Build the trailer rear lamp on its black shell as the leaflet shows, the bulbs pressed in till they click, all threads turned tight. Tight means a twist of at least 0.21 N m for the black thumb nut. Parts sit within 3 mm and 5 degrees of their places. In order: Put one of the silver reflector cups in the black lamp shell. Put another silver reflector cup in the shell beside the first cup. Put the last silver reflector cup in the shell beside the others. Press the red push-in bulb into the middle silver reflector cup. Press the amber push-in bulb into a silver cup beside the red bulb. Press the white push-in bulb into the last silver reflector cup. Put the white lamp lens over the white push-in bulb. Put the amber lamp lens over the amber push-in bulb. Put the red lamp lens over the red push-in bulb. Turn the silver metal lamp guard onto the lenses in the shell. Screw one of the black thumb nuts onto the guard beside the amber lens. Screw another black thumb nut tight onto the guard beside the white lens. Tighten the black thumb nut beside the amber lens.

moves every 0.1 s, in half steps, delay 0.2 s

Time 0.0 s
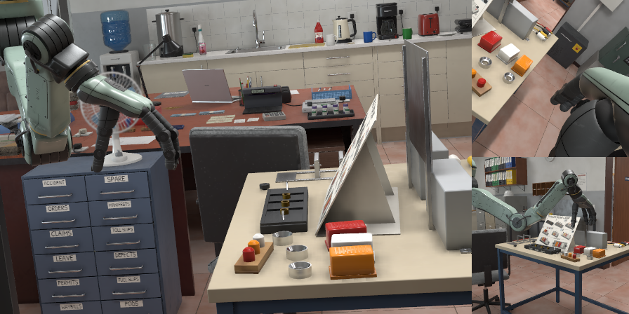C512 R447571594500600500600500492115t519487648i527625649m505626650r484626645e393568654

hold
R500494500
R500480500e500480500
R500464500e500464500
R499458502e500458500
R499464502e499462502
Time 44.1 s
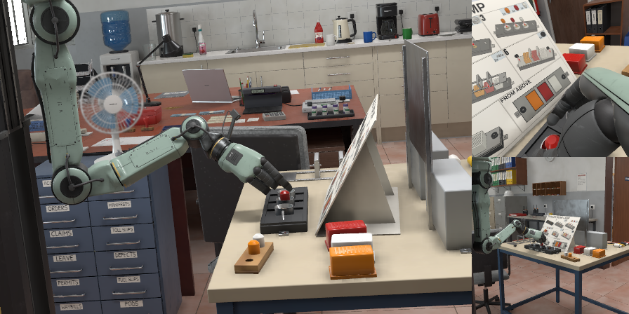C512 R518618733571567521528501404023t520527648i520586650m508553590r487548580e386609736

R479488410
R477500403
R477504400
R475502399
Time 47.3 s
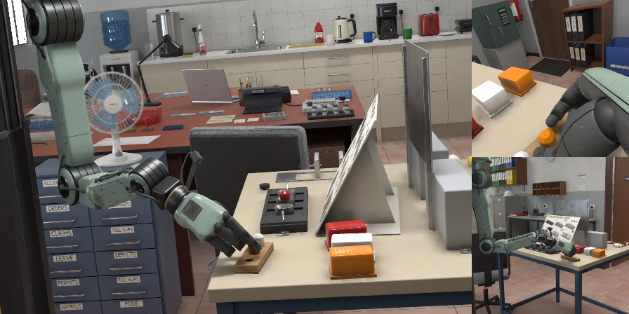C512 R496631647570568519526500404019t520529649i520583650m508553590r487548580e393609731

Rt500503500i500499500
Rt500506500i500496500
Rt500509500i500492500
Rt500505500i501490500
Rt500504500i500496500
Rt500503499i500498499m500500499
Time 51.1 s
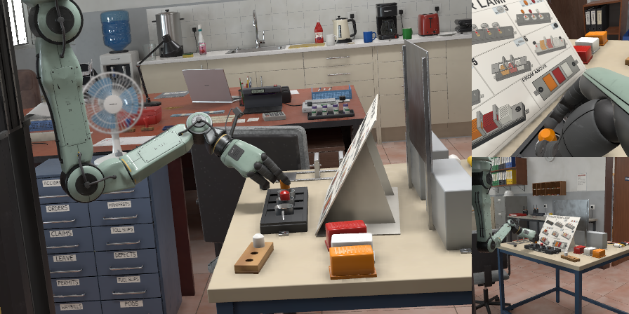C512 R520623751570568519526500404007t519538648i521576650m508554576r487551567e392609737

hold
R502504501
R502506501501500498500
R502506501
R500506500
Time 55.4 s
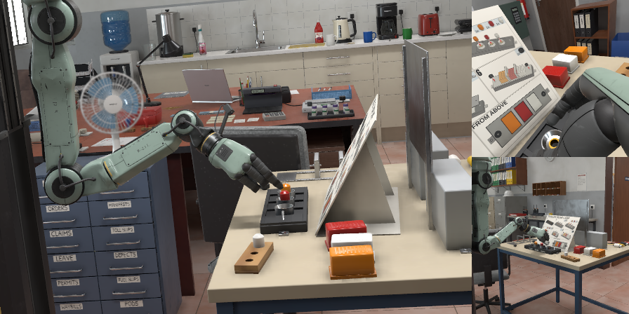C512 R512617715571568515520501402023t519527649i520586650m508552589r487549580e381609736

R478498393497510500500
R476500394499510502500
R476500394500510500500
R479500394498508499500
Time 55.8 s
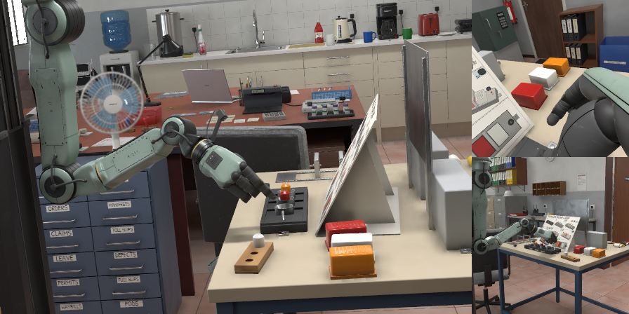C512 R506616691572569511514501401023t519527649i520586650m508552589r487549580e381609739

R479500394497508500500
R480504400
R481512411
R487524437
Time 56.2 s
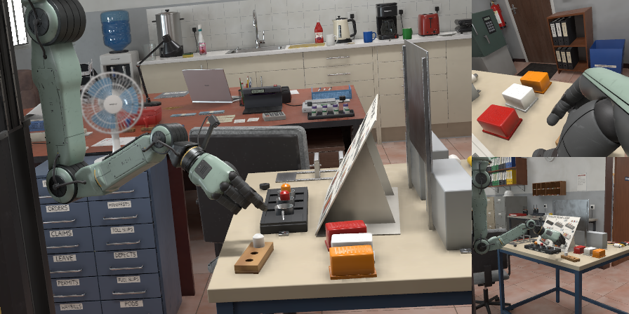C512 R500617665573568508510501401023t519527649i520586650m508552589r487549580e386609738

R493534465
R497524485
hold
hold
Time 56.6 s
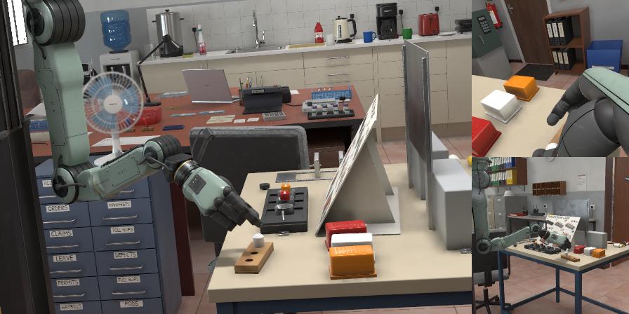C512 R499622658573568507510500400023t519527649i520586650m508552589r487549580e388610737

hold
R502516501t500503500i500497500
R500532503t500505499i500495499r500500499
R499536502t500501500i500499500r500500501
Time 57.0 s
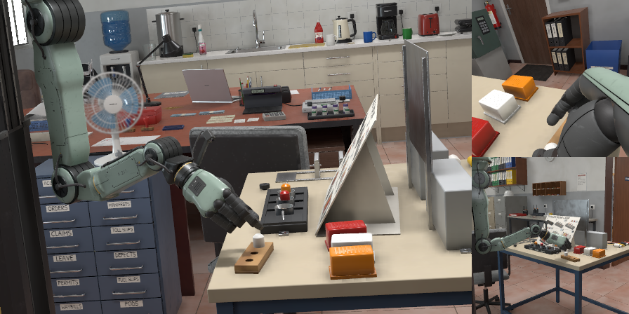C512 R499623658572569507510500400022t519527649i520585650m508552589r487549580e388609737

R500532500t500502500i500497500r500499500
R500524500t501507499i501492499m500500497r500500498
R500514500t500501500i500499500m500500501r500500499
Rt500498500r500500501
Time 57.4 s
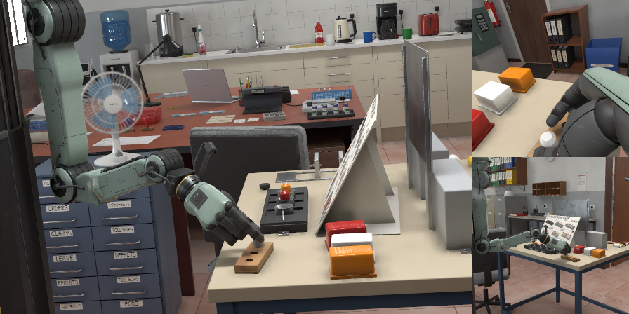C512 R499631658573568507510500400013t520533648i520578649m508552588r487548578e386609738

hold
Rr500500501
Ri500501500
Rt500501500i500499500
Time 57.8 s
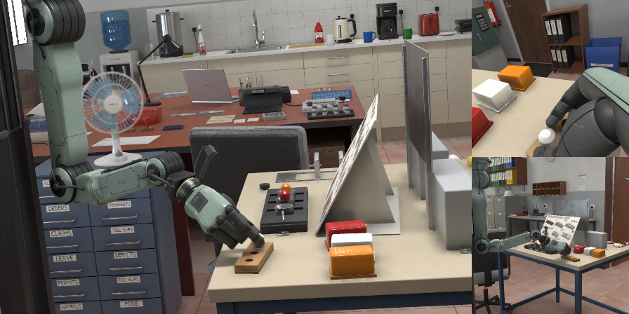C512 R499631658572569507510500400019t520530648i520582650m508552590r487548580e386609738

Rt500504500i501495500
R497500500t500508500i501492500
Rt500510500i501490500
Rt500501500i500498500m500500499
Rt501504499i501494498m500500497r500501498
Rt501510497i502489496m500499496r500500496
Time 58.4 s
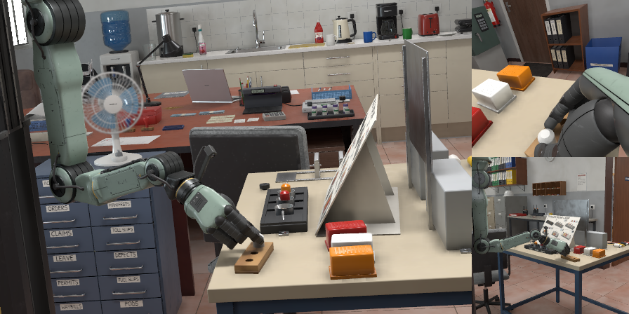C512 R498631658572569507510500400009t520536649i521576651m508552590r487548580e386609738

Rt501514496i502487496m500500496
R500496500t501515496i502487496m500500496r500500496
R500478500m500500496r500500497
R502460504m500500496r500500497
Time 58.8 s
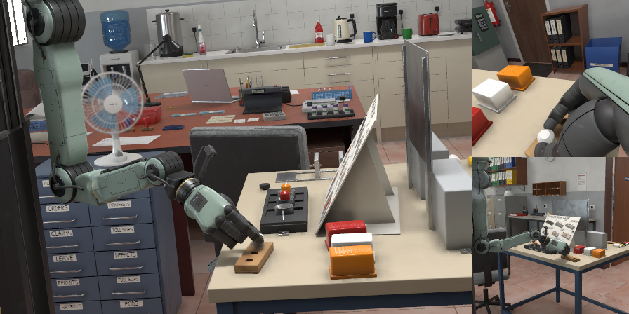C512 R498631658572569507510500400008t520536648i521574649m508552585r487548576e386609738

R506446518m500500496r500501497
R510440535
R519448558m500500496r500501497
R525462579
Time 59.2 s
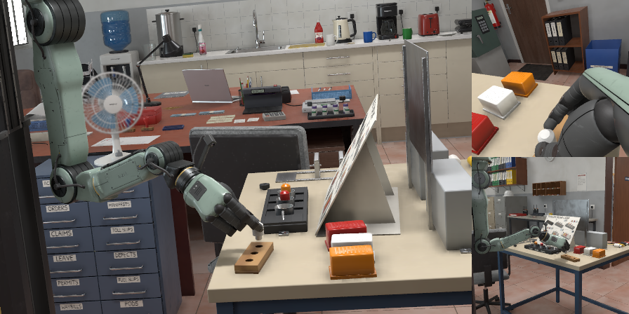C512 R499621661573568507509500400008t519536648i521574649m508553581r487549572e387609738

R526478590m500501497r500501497
R527490593
R528496594
R530498595t502514496m500501499r500501499
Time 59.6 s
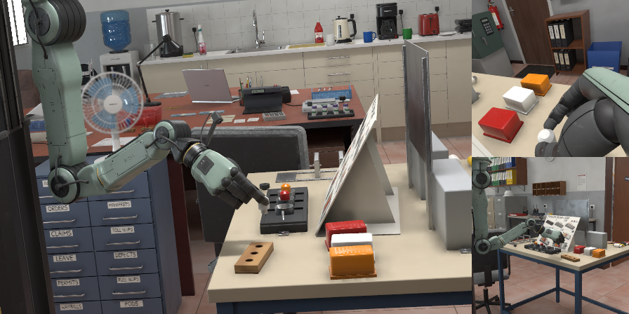C512 R506614681572569506509500400008t519536648i521574649m508553577r486550569e385609738

R530502595
R530504592
R527508586
R522518576
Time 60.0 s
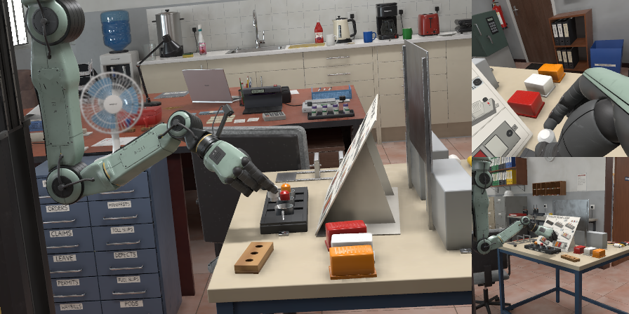C512 R512614702573568506509499400009t520536648i521574649m509554576r486551568e386609736

R515528554
R510534532
R506534515
R502528504
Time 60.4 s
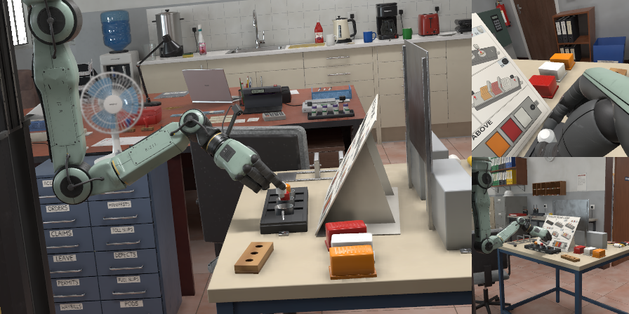C512 R516619714573569506509499400009t520536648i521574649m509554576r486551568e387610736

R500516500
hold
hold
hold
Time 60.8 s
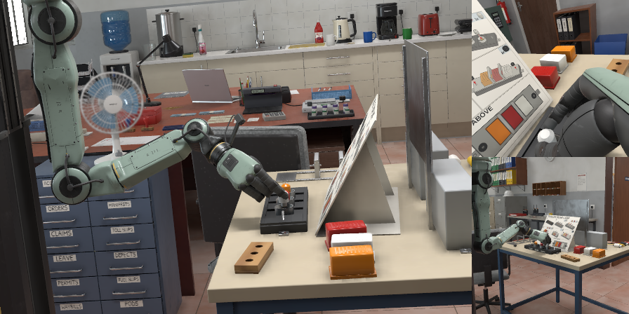C512 R516623715573568507509500400009t520536648i521574649m509554576r486551568e386609736

R500502500502500501500
R500504497504500501500
R501504496504500501500
R501506498
R500508500
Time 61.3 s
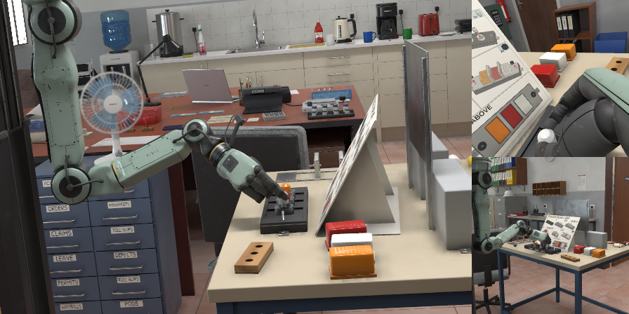C512 R516624715572569508510502400009t520536648i521574649m509554576r486551568e386609736

R499510502
R500508500
hold
hold
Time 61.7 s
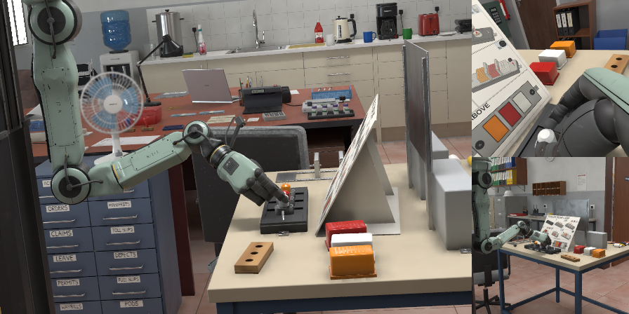C512 R516626715572569509509502400009t520537648i521574649m509554576r486551568e386609736

hold
R499500502t503523493i503479493m500500501
R499504502t504531488i505471488
R500506500t504532488i505470488
R500508500t504532487i506469487m500500499
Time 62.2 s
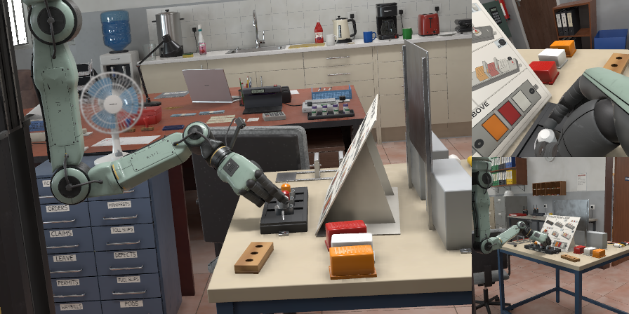C512 R516626715572569508510502400007t520538648i521574650m509554577r486551568e386609736

R500508500
R500510500
R499512502
R500516500
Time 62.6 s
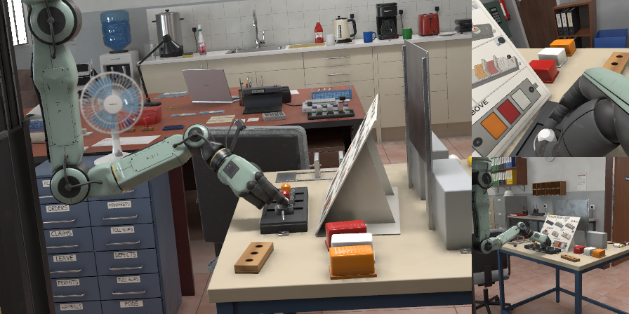C512 R516627715572569508510502400007t520538648i521574650m509554576r486551568e386609736

R500518500502500501500t503530488
R499522502
Ri505470488
R502520501
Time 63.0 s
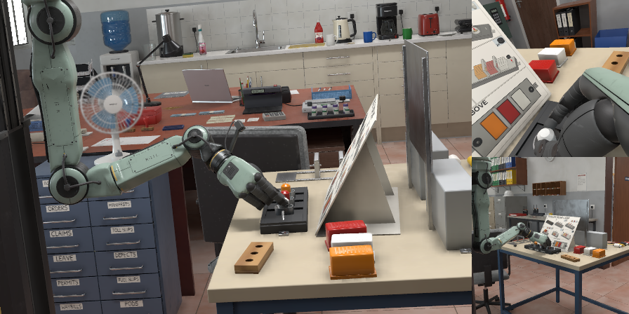C512 R516628715573568509510502400007t521538648i521574650m509554576r486551568e385609736

hold
hold
Ri496470486
R509508502t498516496i495483494
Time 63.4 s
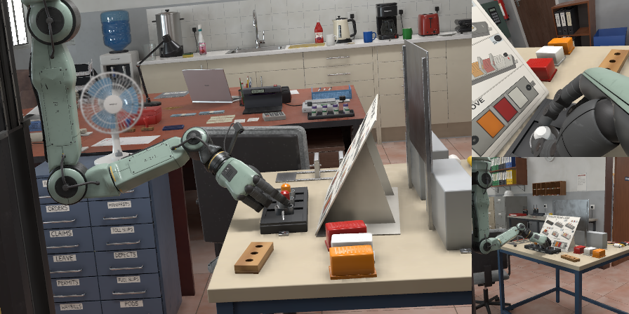C512 R515629714573568509509503400007t526538648i531573650m509554576r486551568e384609736

R507504501t501500500i501500500
R504504501t503499500i504500500
Ri503500500
Rt501500500i501500500
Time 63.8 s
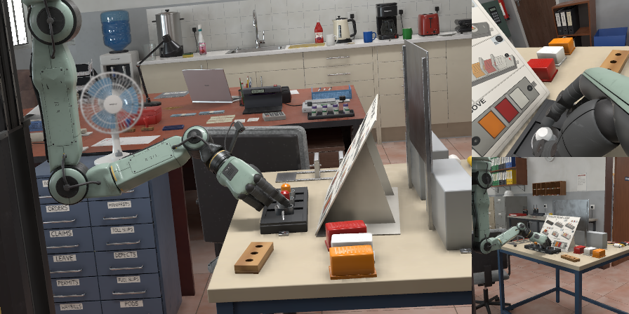C512 R516629715572569509509503400010t525536648i529576651m509554576r486551568e385610736

Rt500499500i501501500m500500501r500500501
R498496499t499495500i499505500m500499503r500499503
R498494499t496491500i496510500m500499507r500499506
R498484499t496489500i494512500m500500507r500499506
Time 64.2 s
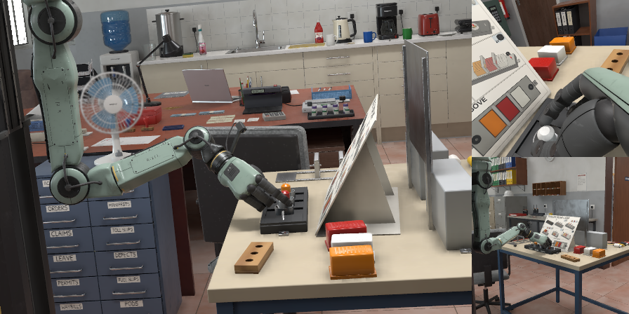C512 R516628715572569509509503400014t525533648i529578651m509554577r487551570e385609736

R501466498t496489500i493512499m499500507r500499507
R508456484500496503500t497489500i495511499m499500506r500499505
R519458459498488509500t498489500i496511499m500499506r500499504
R527468439497480513500t499488500i497511500m500499504
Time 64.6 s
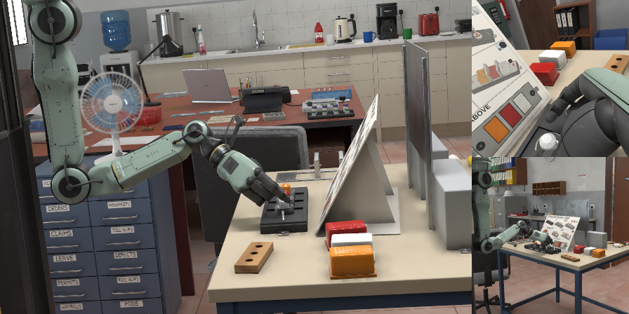C512 R517622713571569510511503401032t521521648i522592650m508553586r487549577e388610736

R530484433496474515500t499488500i498511500r500499502
R529492438494470516500t500488500i499511500
R528496442493468518500t500489500i500511500
R525496445490468518500t500489500i500511500
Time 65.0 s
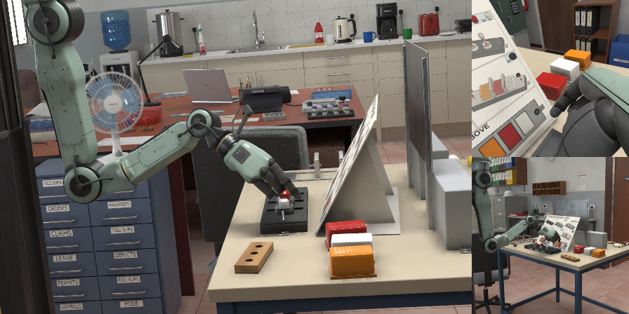C512 R523618700560577521530503405053t519507649i519606650m508552589r487548580e399609734

R524496450490470518500t500491500i500509500
R523496451489470517500i500505500
R524498452487470515500
R523498454487470515500
